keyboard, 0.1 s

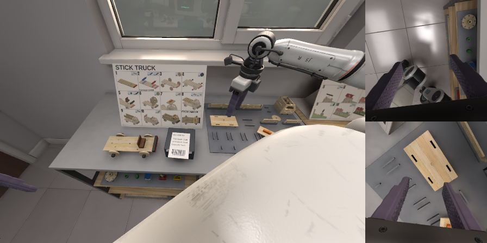R 229 379 403, -1 100 0, 72 1 69, 61. L -404 354 29, 0 100 -1, 3 1 100, 86. Base. Head -33 49. Camera 501, 0 75 66, 100 0 0

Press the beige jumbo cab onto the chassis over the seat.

R> d26 w9 q3 z26
